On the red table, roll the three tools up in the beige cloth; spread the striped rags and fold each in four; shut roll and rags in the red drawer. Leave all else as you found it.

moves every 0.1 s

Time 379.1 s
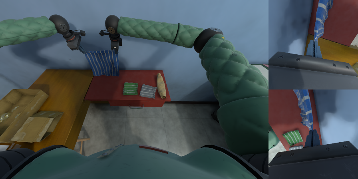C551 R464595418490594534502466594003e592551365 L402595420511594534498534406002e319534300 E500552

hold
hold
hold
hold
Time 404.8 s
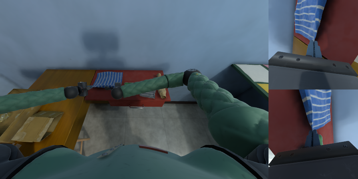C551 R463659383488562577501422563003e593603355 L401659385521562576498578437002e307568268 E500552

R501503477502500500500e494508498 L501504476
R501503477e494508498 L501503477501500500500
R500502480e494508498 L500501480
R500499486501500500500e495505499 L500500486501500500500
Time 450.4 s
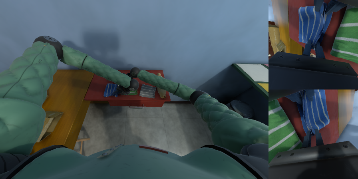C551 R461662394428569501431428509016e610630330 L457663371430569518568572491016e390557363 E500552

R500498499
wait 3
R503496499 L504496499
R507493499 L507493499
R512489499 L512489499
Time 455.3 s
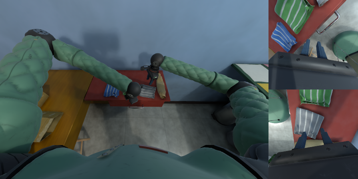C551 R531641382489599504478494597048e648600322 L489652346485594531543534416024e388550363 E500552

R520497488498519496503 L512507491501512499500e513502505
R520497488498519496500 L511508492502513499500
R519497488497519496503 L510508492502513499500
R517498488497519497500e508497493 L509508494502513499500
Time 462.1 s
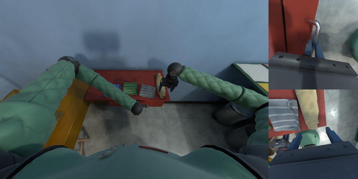C551 R561645360500600500600500497083e667602294 L502693349501588547498547412012e399584363 E500552

R499498499 L499498492
L499498489499500500500
L499498486
L499498486
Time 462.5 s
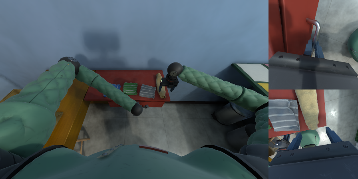C551 R560645360500600500600500497083e667601294 L502693346501588547499547412012e399585362 E500552

L499498487
L499498487
L499498488
L499498488498501500500
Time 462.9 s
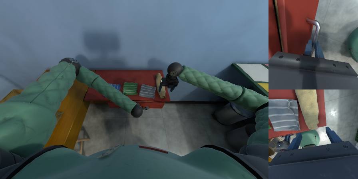C551 R560645360500600500600500497083e667601294 L502693343501588547499547412012e400586362 E500552

L499498490
hold
hold
hold
L499498490e504499501
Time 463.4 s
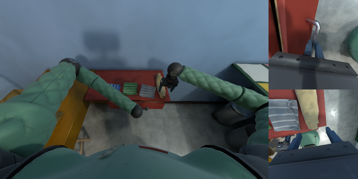C551 R560645360500600500600500497083e667601294 L502693342501589546498546411012e400587362 E500552

L499498484498500500500
L499498477496500500500
L499498472495500500500
L499498469495501500500
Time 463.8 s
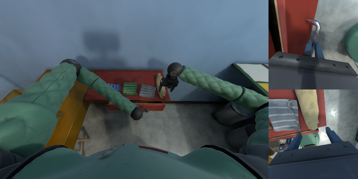C551 R560645360500600500600500497083e667601294 L502693336501590543499543410012e400588361 E500552

L499498469495501500500e505506499
L499498469495501500500
L499498469495501500500
L499498469495501500500
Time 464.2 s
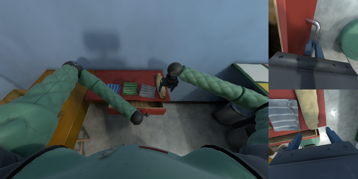C551 R560645360500600500600500497083e667601294 L502693326501592538498538408012e401592361 E500552

L499499469495500500500
L499499469495500500500e507507499
L499499470495501500500e508506499
L500499470495501500500e505509498
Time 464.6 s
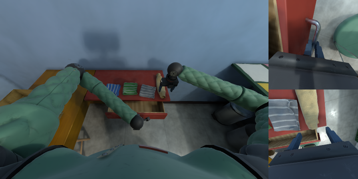C551 R561645360500600500600500497083e667601294 L501693316501594534499534406012e404595360 E500552

L500499469495501500500
L499499470495501500500
L500499470495501500500
L500499474496501500500
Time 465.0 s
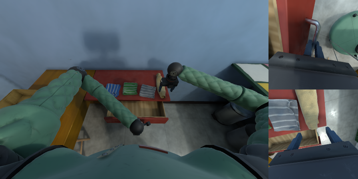C551 R561645360500600500600500497083e667601294 L501693306501596529498529404012e405600359 E500552

L500499479496501500500
L500499487
hold
hold
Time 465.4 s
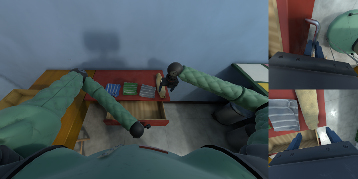C551 R561645360500600500600500497083e667601294 L501693302501596527498527404012e405602358 E500552

hold
L500499493
L500499491498500500500
L500499489497500500500
L500499488e502499501
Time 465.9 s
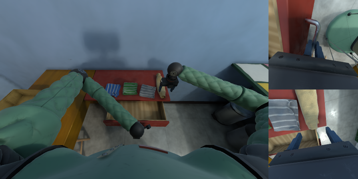C551 R561645360500600500600500497083e667601294 L501693300501597526499526403012e405603358 E500552

L500499488497501500500
L500499488497501500500
L500499488497501500500
L500499488497501500500
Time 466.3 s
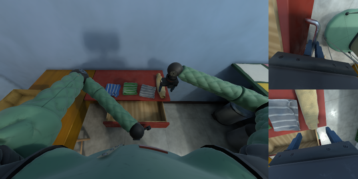C551 R561645360500600500600500497083e667602294 L501693298500597524498524403012e406603358 E500552

L500499488497501500500
L500499488497501500500
L500499488497501500500
L500499488497501500500
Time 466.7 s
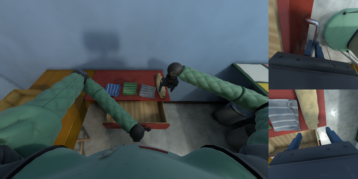C551 R561645360500600500600500497083e667602294 L501693295500598521498521402012e407605357 E500552

L500499488497501500500
L500499488497501500500
L500499488497501500500
L500499488
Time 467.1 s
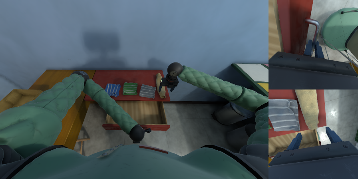C551 R561645360500600500600500497083e667602294 L501693292500598519498519402012e407606356 E500552

L500499488497500500500
L500499488
L500499489497501500500
L500499488497501500500
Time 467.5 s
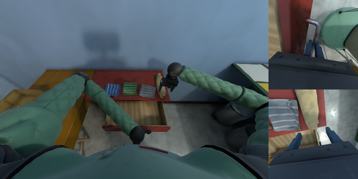C551 R561645360500600500600500497083e667602294 L501693290500598517498517402012e407608356 E500552

L500499488497501500500
L500499488497501500500
L500499488497501500500
L500499488497501500500e501499501
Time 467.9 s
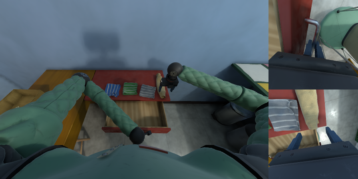C551 R561645360500600500600500497083e667602294 L501693287500599515498515401012e407609355 E500552

L500499488497501500500e501499501
L500499490497501500500
L500499492
hold
hold
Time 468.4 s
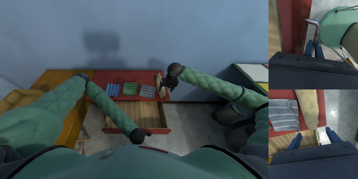C551 R561645360500600500600500497083e667602294 L501693285500599513498513401012e408609355 E500552

L500500496498501500510
L500500498498501500512
hold
L500499499
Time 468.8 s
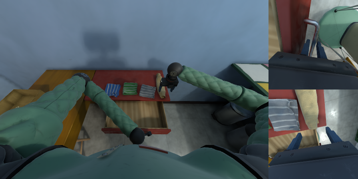C551 R561645361500600500600500497083e667602295 L501694285500599512498512401024e407609356 E500552

L499499500500500500500
L499499500
hold
hold
hold
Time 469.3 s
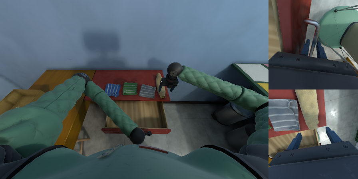C551 R560645361500600500600500497083e667602295 L501694285500599512498512401024e407609356 E500552

R495498500 L499490497
R490498501500501500493 L499480495500500499500
R482498503500502500500 L498467497500498499500e498485507
R476499505500503500488e483510520 L496460502501496499503e495480508
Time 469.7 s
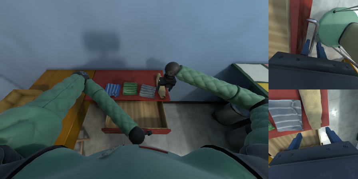C551 R555645362500600500600500496072e664603298 L500684284501599512500512401024e407606357 E500552

R471499507500503500500 L494458509501493499500e487476507
R470499509500504500495 L492459517501491499500
R470501510500504500500 L490462523501489499500
R472502510500504500497 L487466528501488499503
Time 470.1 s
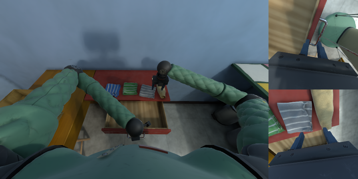C551 R544646366500600500600500490063e655609307 L497668292500599513513513402030e400597359 E500552

R475501509500503500500 L486475528500488499500
R478501508500503500500 L490485519499491499500
R487500504 L495495506
R495499501
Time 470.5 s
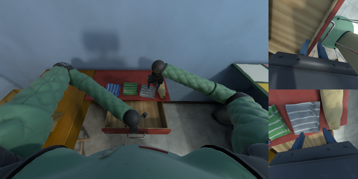C551 R537647369500600499599500487063e648613313 L494663299500599512523512403030e390591357 E500552

hold
hold
hold
L499499499
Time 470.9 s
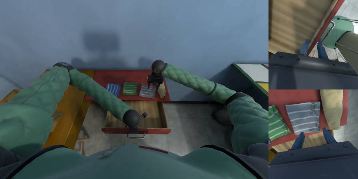C551 R537647369500600499599500487063e648613314 L494663299500599513523512403030e390591358 E500552

R497499500501500500482 L498498503500499500513
R493500502501501500500 L495496509500496499500e486489498
R488501504500502500484 L490493518500493499510e475485494
R483502507500503500500 L485490526500490499500e465482490
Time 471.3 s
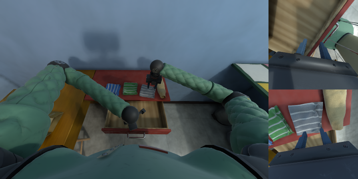C551 R534647371500600500599500485047e645614315 L492661304500599512530512405043e385587357 E500552

R481502508500504500503 L483489531499488498495e460480486
R480503508500504500500 L482488534499487498500
R483504508501504500500 L483489533499487498497
R484504507501504500500 L482489533500487499500
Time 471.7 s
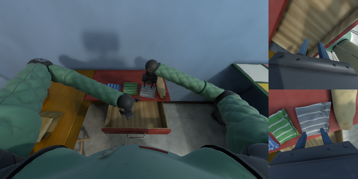C551 R527649375500600500598500479048e639617320 L485657318500599511547509412035e370580351 E500552

R486505506500503499500 L482489531500487499500
R486505505500502499500 L481488532499486499500
R487505505500502498500e486498513 L480489532498485499500e470484482
R487505505500502498500e489488517 L479489530498486499500e472484483
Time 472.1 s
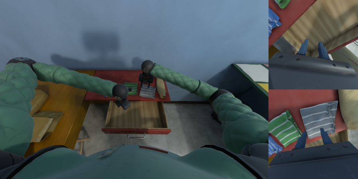C551 R521652377502600500597498476048e633618324 L477653332500600509564507424035e357574344 E500552

R488505505500502498500e489487518 L479488530499486499503e474486482
R490506505500502498500 L478488529499485499500e475489482
R491506504499501498497 L478488530498485499504e478489483
R491507503499501498500 L479488531498485499500
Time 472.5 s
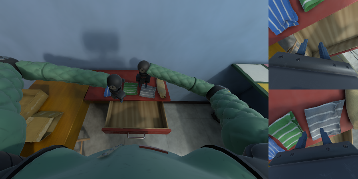C551 R517655379505600499596495474045e630615329 L469648345500600506579504438039e347568337 E500552

R493507503500502497500 L481489532498485499500
R496508502500502497500 L484490533499484499500
R498508501 L487491534499484499500
R500509500 L490491535499483500500e499495500
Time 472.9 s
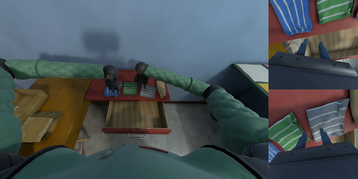C551 R516659381508600498596492472045e626617331 L462644359501600503591501458039e342566332 E500552

R501509499500500500500 L492492535499483500503e502495503
R501510498 L493492536499483500500e505497505
R501511499 L494493538499483500504e505498506
R500510499 L495494537499483500500
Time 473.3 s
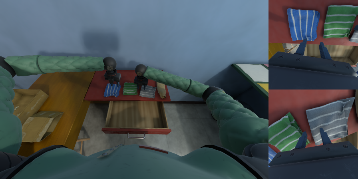C551 R515664380508600498596492472045e625619330 L459642375500600501598500482044e342564333 E500552

R501509499 L497495533499485500500
R501508499 L498496526499488500500
R501504500 L500497517500492500500
R501501499 L500498506
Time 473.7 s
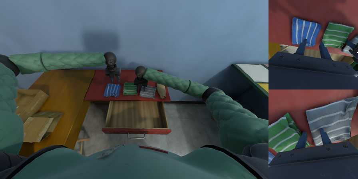C551 R515667380508600498596492472045e625620329 L458641385500600500600500497044e344564335 E500552

hold
hold
hold
hold
L502499499
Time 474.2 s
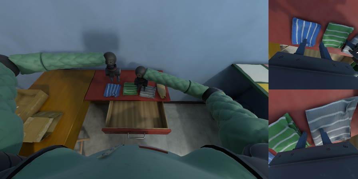C551 R516667380508600498596492472045e625620329 L458641385500600500600500497044e344564335 E500552

R502499500 L503499499
hold
hold
hold
R501500499
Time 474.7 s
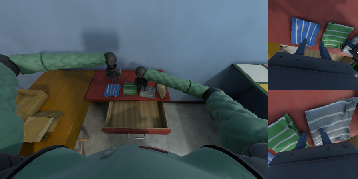C551 R516667381508600498596492472045e626620328 L459641385500600500600500497044e345564335 E500552

R501502499
R501503499
R501503499
R502502498500500499489
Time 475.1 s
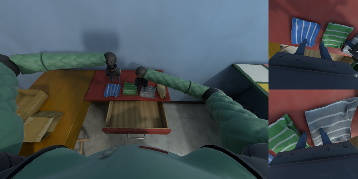C551 R516668381508600498596492472045e626620328 L459641385500600500600500497044e345564335 E500552

R504502498
R506501497499500498482
R507501497
R506500498500500500494
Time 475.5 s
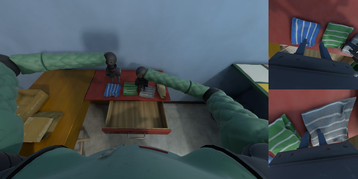C551 R518668380509600497595491472023e627620328 L459641385500600500600500497044e345564335 E500552

R506500498502500504500
R505500498503500508496
R504500498503500511500
R503500498503500512500
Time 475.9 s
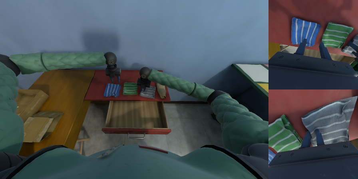C551 R519668380497600501596503472019e632621323 L459641385500600500600500497044e345564335 E500552

R502500499503500512500
R502501499503500510500
R503503498
R504503498501500501491
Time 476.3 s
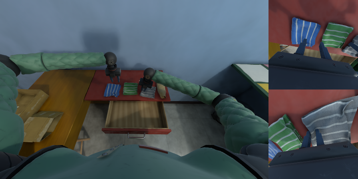C551 R520667380487599505595514472018e637622317 L459641385500600500600500497044e345564336 E500552

R503503498500500500491
R502502498500500500491
R501502499500500500492
R500502499500500500495
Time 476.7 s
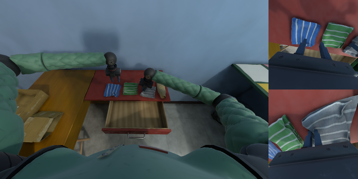C551 R520667380487599505595514472005e638622317 L459641385500600500600500497044e345564335 E500552

R500501499500500500495
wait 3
R500501498500499500490
hold
R500502499
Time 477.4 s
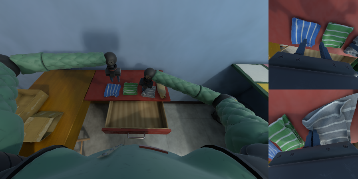C551 R520667380487599505595514472004e638622317 L459641385500600500600500497044e345564335 E500552

hold
R501501499
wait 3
R500502499
hold
hold
R501495499499500499500
R502487498499500498500
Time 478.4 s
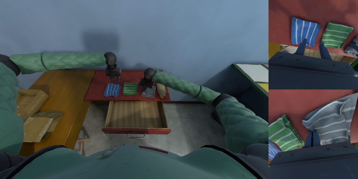C551 R520667380487599504595514472003e638622317 L459641385500600500600500497044e345564335 E500552

R503477498498499497500
R504469498498499496500
R505465497498498496500
R506466496498498496500
